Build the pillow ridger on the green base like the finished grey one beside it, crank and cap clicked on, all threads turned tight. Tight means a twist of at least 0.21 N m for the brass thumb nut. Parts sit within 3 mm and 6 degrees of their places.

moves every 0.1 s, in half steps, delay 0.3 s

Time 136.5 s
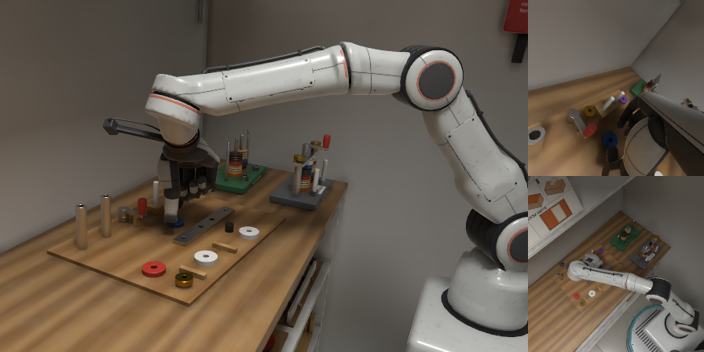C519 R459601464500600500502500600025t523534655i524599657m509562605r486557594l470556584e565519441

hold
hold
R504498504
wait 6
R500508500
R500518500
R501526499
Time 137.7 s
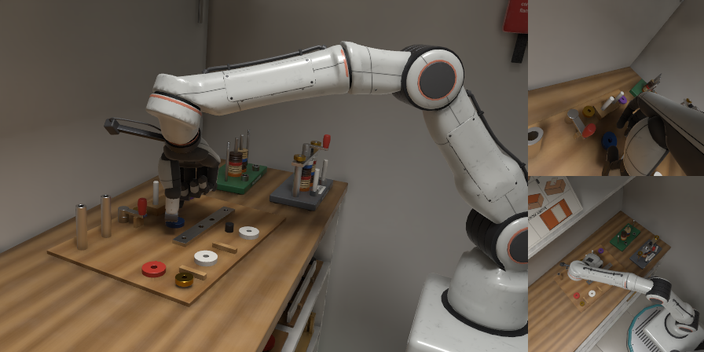C519 R459601465500600500502500600025t523534655i524599657m509562605r486557594l470556584e565519441

R503526500
R503520500
R501512501
R503506500
Ri500501501
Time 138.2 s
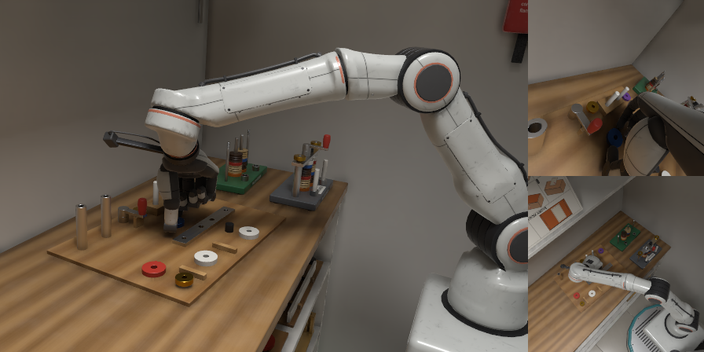C519 R459608464500600500502500600025t523534655i524599657m509562605r486557594l470556584e564520441

hold
hold
Rt501506500i500496501
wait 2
Rt500498500i500500501
Rt500500499i500498500m500500498r500500498l500500499
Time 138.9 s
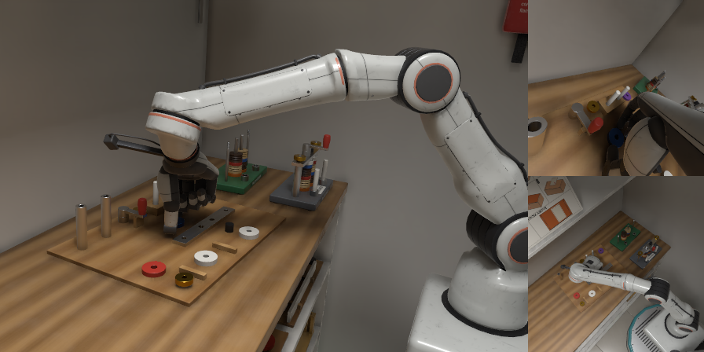C519 R458608465500600501502499600021t524537655i524597656m509562605r486557594l470556584e563520441

Rt500502499i501496499m500499495r500500496l501500496
R504496502r500500496
R505478506t500504499m500500495r500500496l501501496
R507460517499492501500i500497500m500500495r500500496l501501496
R514448533499482501500r500500496
R518448548500474500500i500496499m500500496r500501496l500501497
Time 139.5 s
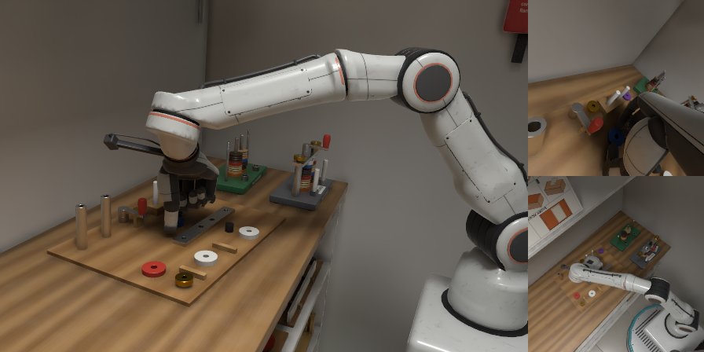C519 R459608465500600500502500600018t524538654i525594656m509561600r486557590l470556581e563520441

R518454551500468500500t501504499m500500496r499501496l500501497
R518460551500464500500m500500496r499501496l500501497
R518464548500464500500m500501496r499501496l500501497
R517468546501464501500
R516470545501466501500
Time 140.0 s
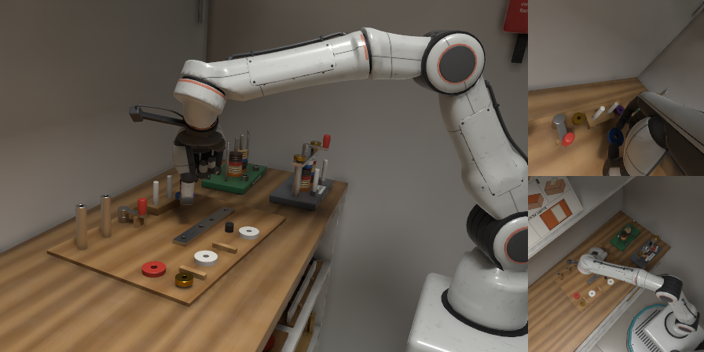C519 R462595476500600500480500598018t524539654i524594656m509561593r486558584l470558575e574512445

R517472544499466501500i501495498m500502498r500502499l500501499
R517474544499464501500
R516476545500464503500
R516478542501466501500r499502499
R516478542500466500500
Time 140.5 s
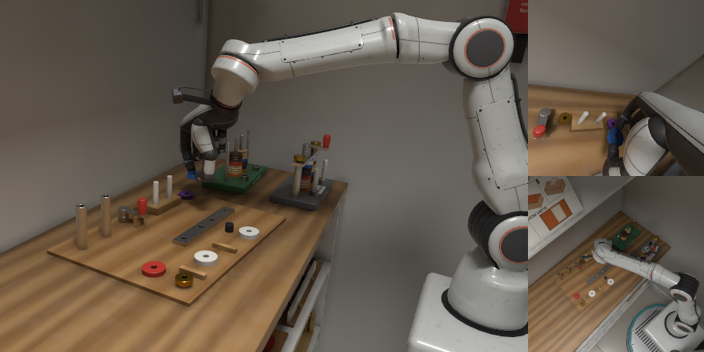C519 R466588488501600500448501585019t524539654i524594656m509563589r486559580l469559572e587505450

R516480542499464501500
R516480542500464503500
R516480542500466503500
R516482542499466501500
R514484543500464500500
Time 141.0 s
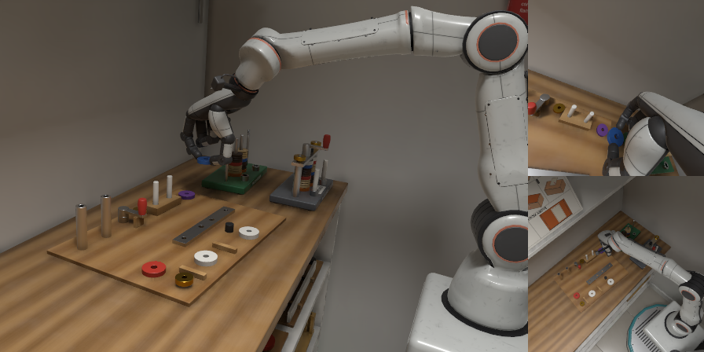C519 R469582500501600500422501562019t524539654i524594656m509564589r485561579l469560572e596502454

R516484545500464500500
R517484544499466501500
R517484546499464501500
R517486546499464501500
R517488549500464500500
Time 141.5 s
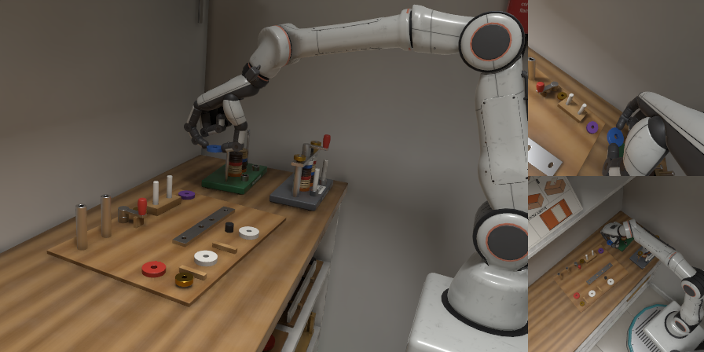C519 R473577513500600500404500529019t524539654i524594656m509564589r485561579l469560572e597503459

R518488551500464500500
R518488551497464500500
R519488555497464500500
R521492559500466500500
R523496562500468500500
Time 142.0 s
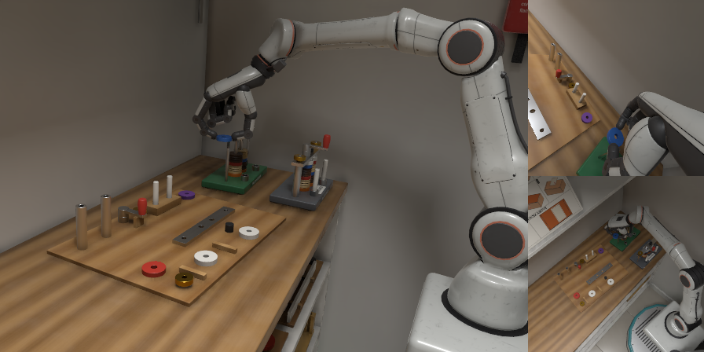C519 R477574525500600500400500498019t524539654i524594656m509564589r485561579l469560572e593506467

R522500561499472499500
R517508552499482499500
R512510535499490499500
R507510517
R504506507501500499500
